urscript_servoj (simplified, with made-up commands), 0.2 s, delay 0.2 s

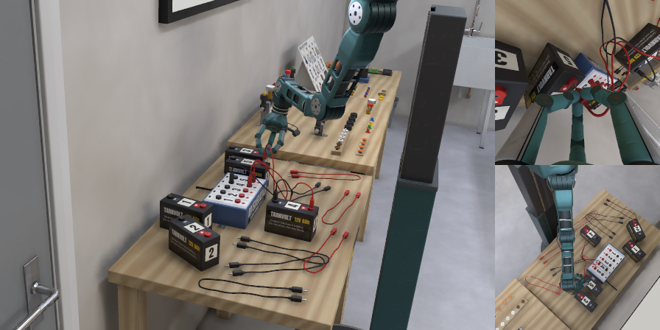R joints 47 20 75 7 -89 -139, 396 -204 137, 9 65 -76, -14 76 63, 5, tips 0 -5 150, 12 7 151, -12 7 150. Torso joints 843. Base. Camera -56 1632 888, 25 -89 -39, -95 -30 6
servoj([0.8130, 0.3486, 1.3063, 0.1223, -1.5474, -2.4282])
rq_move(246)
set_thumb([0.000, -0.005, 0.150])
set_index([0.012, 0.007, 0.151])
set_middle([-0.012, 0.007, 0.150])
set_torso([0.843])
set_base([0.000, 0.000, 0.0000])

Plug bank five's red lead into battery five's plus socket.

servoj([0.8119, 0.3522, 1.2613, 0.1213, -1.5054, -2.4314])
rq_move(255)
set_thumb([0.000, -0.003, 0.149])
set_index([-0.006, 0.003, 0.140])
set_middle([0.006, 0.004, 0.141])
set_base([0.000, 0.000, 0.0001])
